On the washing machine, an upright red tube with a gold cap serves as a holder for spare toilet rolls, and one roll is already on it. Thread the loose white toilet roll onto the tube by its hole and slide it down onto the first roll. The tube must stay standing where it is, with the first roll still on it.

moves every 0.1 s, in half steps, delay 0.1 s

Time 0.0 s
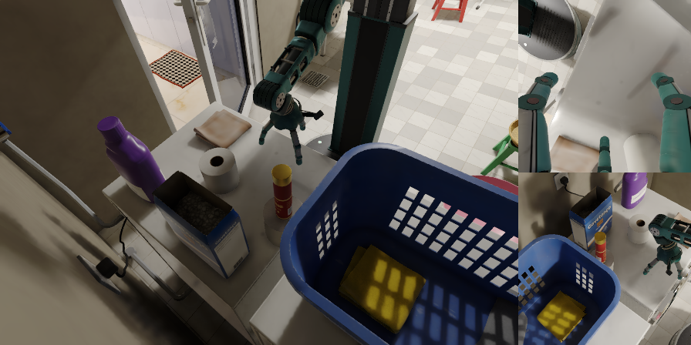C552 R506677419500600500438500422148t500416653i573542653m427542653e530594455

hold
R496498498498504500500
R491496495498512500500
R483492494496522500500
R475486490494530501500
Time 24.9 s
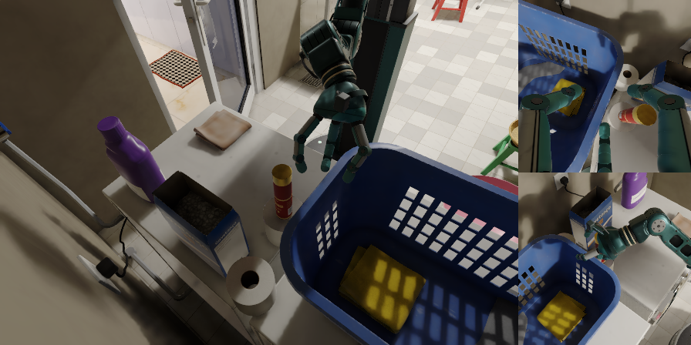C552 R522617343476573436425528560078t500452653i541524652m459524652e544610445

R500552500e502546504
R500542500e502542502
R500538500e500540500
R500534500e500538498
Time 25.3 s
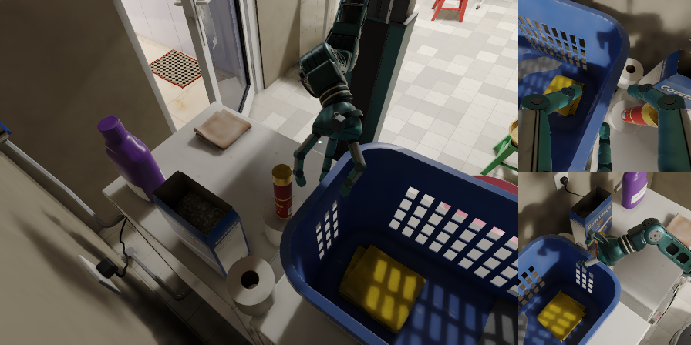C552 R522629343476573436425528560078t500452653i541524652m459524652e544622445

R500524500e500532496
hold
hold
hold
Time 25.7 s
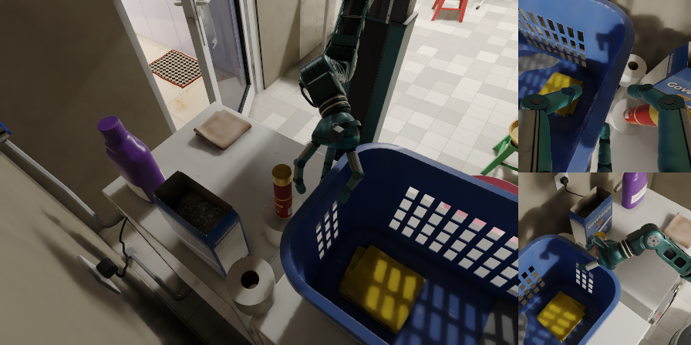C552 R522633343476573436425528560078t500452653i541524652m459524652e544626445

hold
hold
Rt500504500i497498500m503498500
Rt500505500i496498500m504498500
R502500500t500505500i496497500m504498500
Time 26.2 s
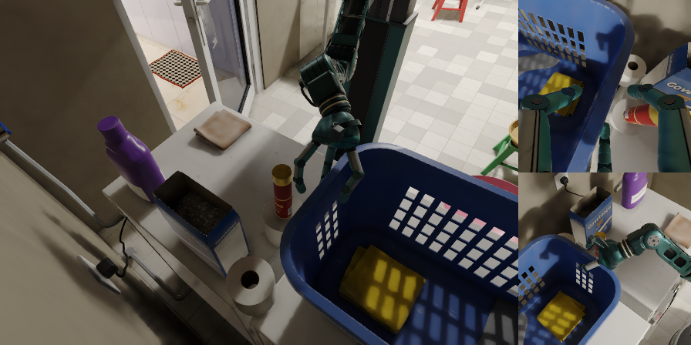C552 R522633343476573436425528560075t500454653i540523652m460523652e544626445

Rt500505500i496497500m504498500
Rt500505500i496497500m504498500
Rt500505500i496497500m504498500
Rt500505500i496497500m504498500
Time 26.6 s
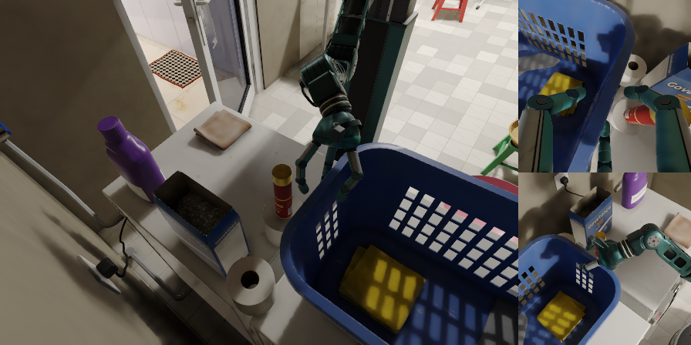C552 R522633343476573436425528560064t500461653i535520653m465520652e544626445

Rt500505500i495497500m504498500
Rt500505500i495497500m504498500
Rt500505500i496497500m504498500
Rt500505500i496497500m504498500
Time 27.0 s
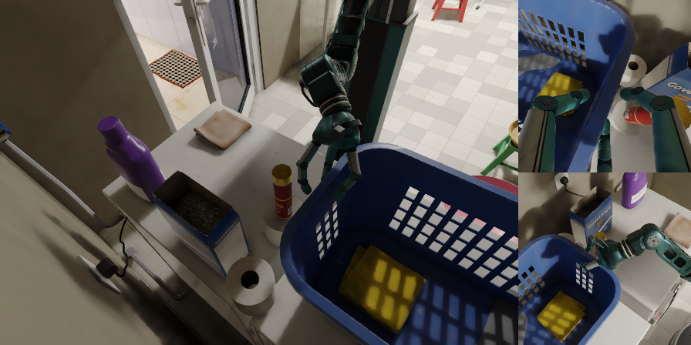C552 R522633343476573436425528560052t500467653i529517653m469518652e544626445

Rt500505500i496497500m504498500
Rt500505500i496497500m504498500
Rt500505500i496497500m504498500
Rt500505500i496497500m504498500
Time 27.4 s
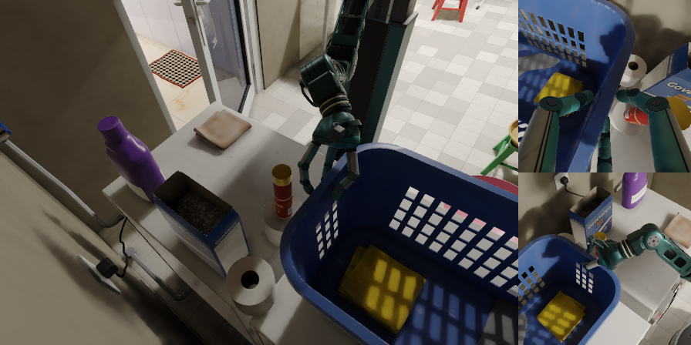C552 R522633343476573436425528560042t500473653i525514653m473515652e544626445

Rt500505500i495497500m504498500
Rt500505500i495497500m504498500
Rt500505500i499500500m504498500
Rt500500499m504498500
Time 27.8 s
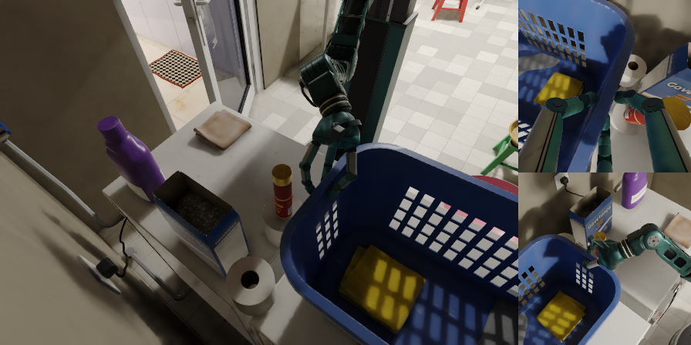C552 R522633343476573436425528560031t500478653i521512653m478513652e544626445

Rm504498500
Rm504498500
Rm504498500
Rm504498500
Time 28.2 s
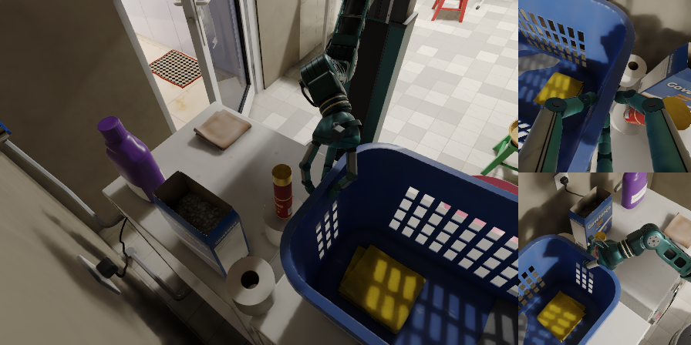C552 R522633343476573436425528560029t500478652i522512653m482510652e544626445

Rt500499500m504497500
Rm504497500
Rm505497500
Rm505497500
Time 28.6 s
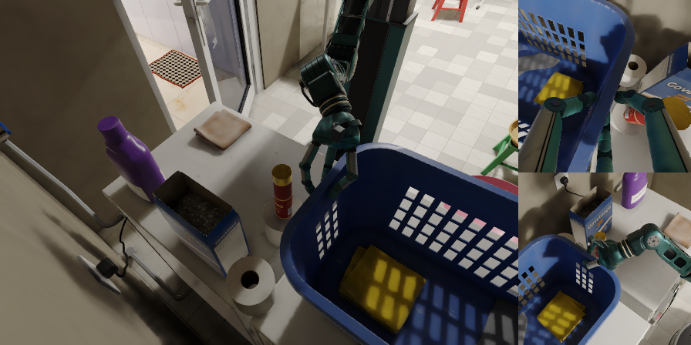C552 R522633343476573436425528560025t500477652i522512653m487507653e544626445

Rm505497500
Rm505497499
Rm505497499
Rt500504499i493496497m505497497
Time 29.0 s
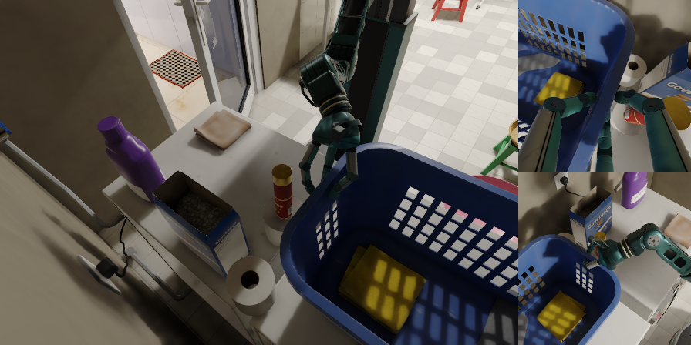C552 R522633343476573436425528560021t500477652i522512653m493504652e544626445

Rt500510497i486492494m510494493
Rt500513494i482489490m514492489
Ri484491491m510494492
Rt500513494i483490491m510494492
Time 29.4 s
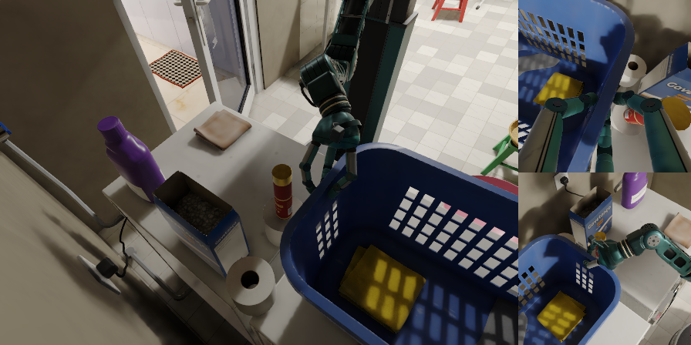C552 R522633343476573436425528560011t500479651i518510651m500500648e544626445

hold
R502498500
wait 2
R504498498
R506498497
R506498497
R506498497
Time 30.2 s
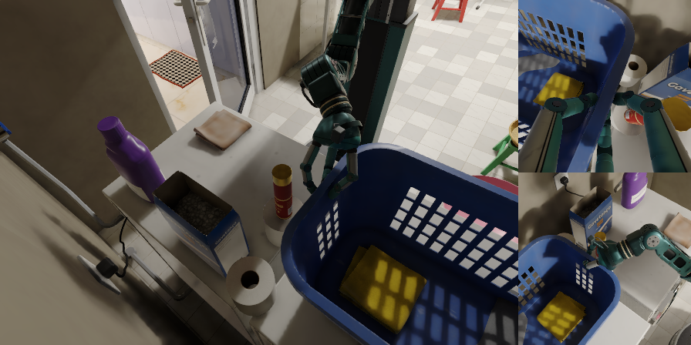C552 R522633342476573436425528560011t500479651i518510651m500500648e545626445

hold
R504500498
hold
Rt500513494i484489492m509494494
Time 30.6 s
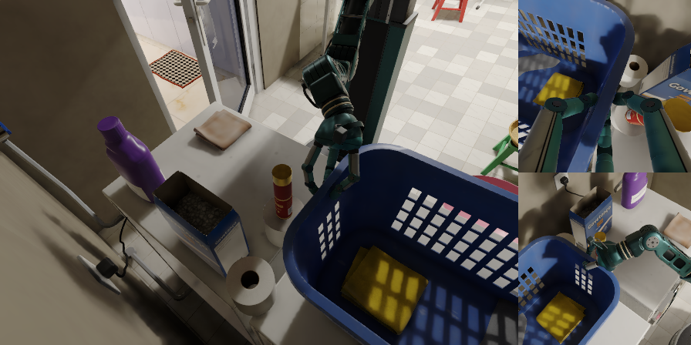C552 R523633342476572436425528560011t500479651i518510651m500500648e545626444

Ri484489492
Ri484489491m509494493
R502500500i484489491m509494493
R508500495i484489491m509494493
R513498491i484489491m509494493
R521498486i484489491m508494493
R526500481i484489491m508494493
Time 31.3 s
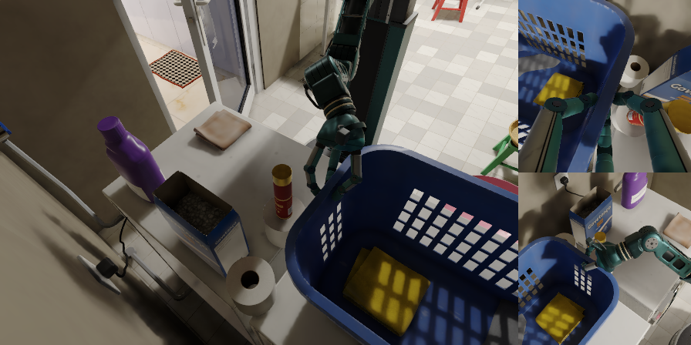C552 R524633341476573436425528560011t500479651i518510651m500500649e546625444

R532500477i484489491m508494493
R536500474i484489491m508494493
R537498472i484489491m508494494
R537498472i485488491m508494494
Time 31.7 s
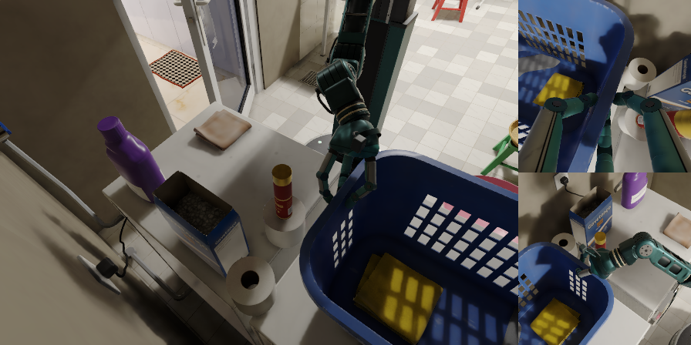C552 R532633335476573436425528560011t500480651i518510651m500500648e550622440

R537500472i485488491m508493494
R537500472i485488491m508493493
R537500472i485488492m508493494
R539498472i485488491m508493494
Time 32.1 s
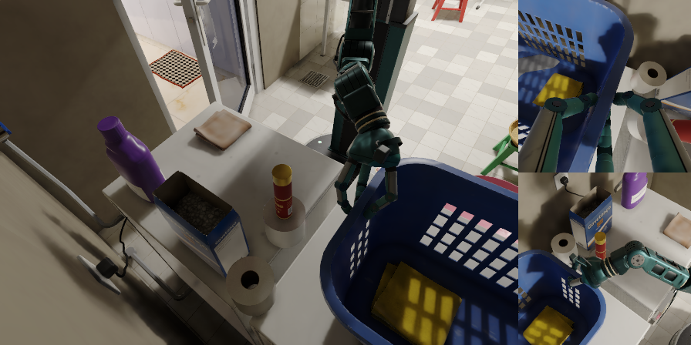C552 R539633329476573436425528560011t500480651i518510651m500500648e555617436

R539500472i485488491m508493494
R537500472i485488491m508493493
R532500477i485488491m508493493
R526498481i485488491m508493493
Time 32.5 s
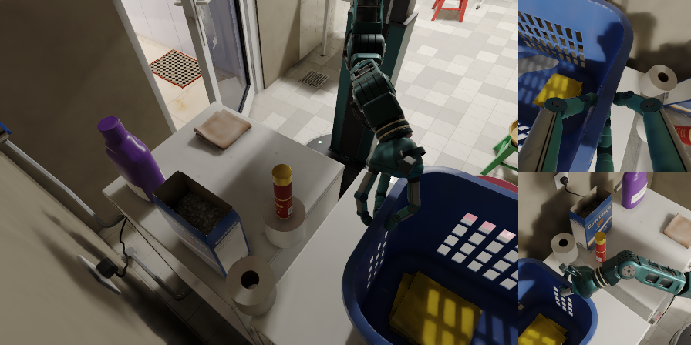C552 R547633322476573436425528560011t500480651i518510651m500500649e559611433

R519498486i485488491m507493494
R515500488i485488492m507493494
Ri485488492m507493494
Ri485488491m507493494
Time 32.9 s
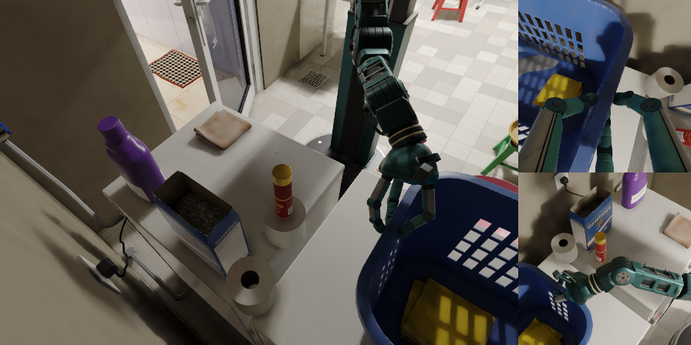C552 R551633319476573436425528560011t500480651i518510651m500500649e561607431

Ri485487491m507493494
Rt500514494i485487491m507493494
Rt500510496i489490494m505495496
Rt500504498i496497498m502498498
Rt500499500i501500500m499500500
Rt500499500
Rt500498500i501501500m499501500
Rt500498500i502501500m498501500
Rt500494500i505503500m492504501
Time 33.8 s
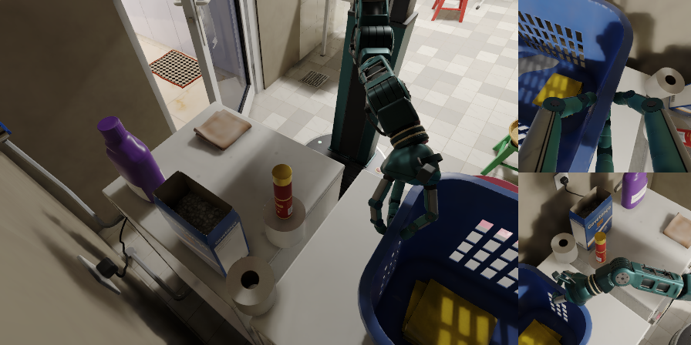C552 R551633319476573436425528560016t500476652i520512652m498501649e561607431

Rt500488500i512507500m481511502
Rt500484501i515509501m473516503
Rt500482501i516509501m473516503
Rm480512501
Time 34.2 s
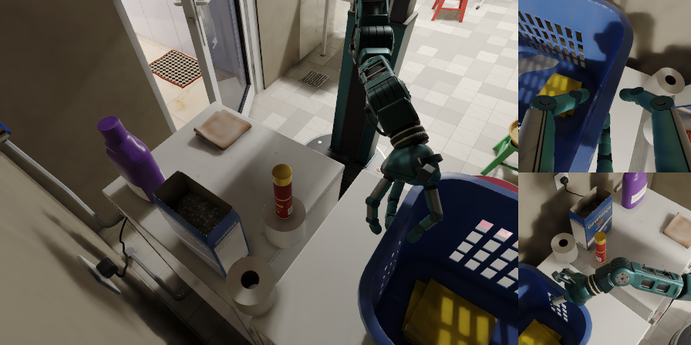C552 R551633319476573436425528560058t500459653i535520653m473516652e561607431

Rt500494500i505503500
Rt500501500i501500500
Rt500502500
R500496500t500498500i502501500m496502500
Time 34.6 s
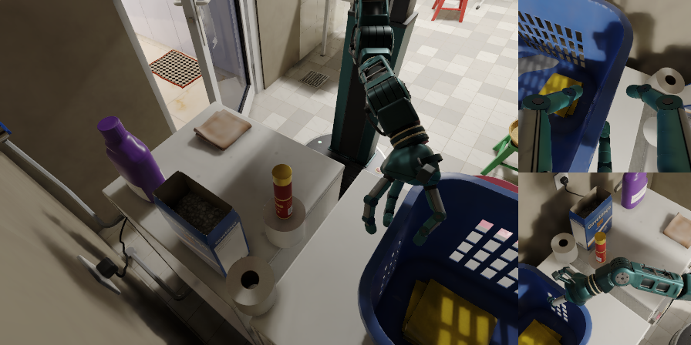C552 R551633319476573436425528560073t500455653i540523653m462522652e561607431

R500488500
R500474500t500498500
R500452504t500494500i506503500m494503500
R499430508t500497500i502501500m498501500
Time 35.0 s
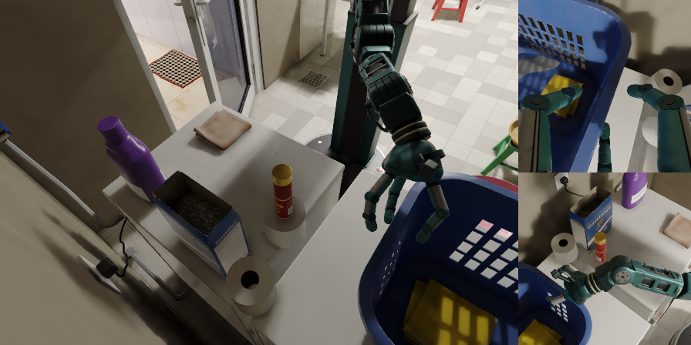C552 R551627319476573436425528560081t500451653i542524653m458524652e561605431

R497414512t500493500i506503500m494503500
R498404516t500490500i509505500m491505500
R498406520t500485500i514508500m486508500
R496422521t500484500i515509500m485509500
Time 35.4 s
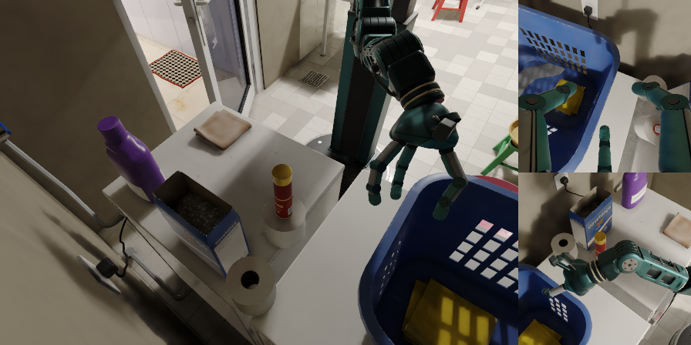C552 R551609322476572435425528560099t500442653i550529653m450529652e560601430

R497456512t500482500i516509500m484509500
R500486504t500483500i515509499m485509500
Rt500490500i511506499m489506500
Rt500494500
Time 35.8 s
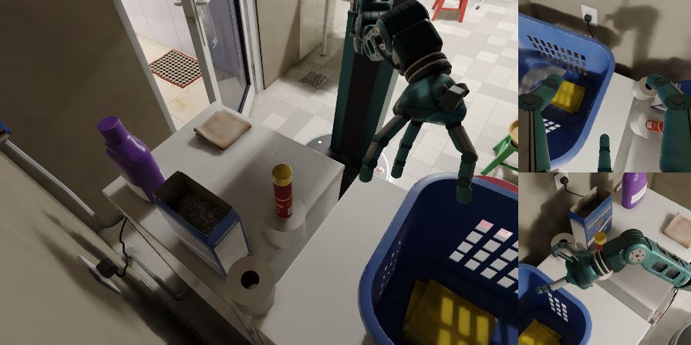C552 R551601325476573436425528560148t500418653i571541653m428541653e560597429

Rt500496499
Rt500499499
R498500500
R496500498500500502500t500501500
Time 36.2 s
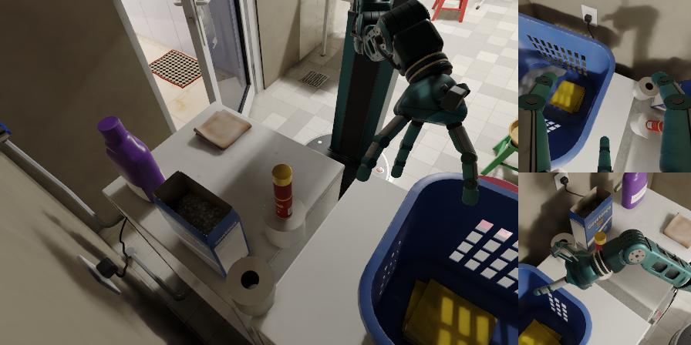C552 R551601325476573436425528560148t500416652i573542652m427542653e560597429

R488498497499500508500
R477498494496500517500
R467496493495500527500
R457492492495498535500
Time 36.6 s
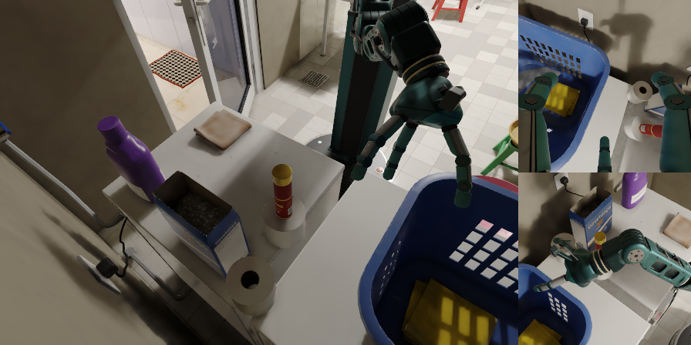C552 R547601324469569434422522559148t500416652i573542652m427542653e559597429

R449486489494496543500
R440482488493496551500
R437478490494496559500
R435472491497494567500
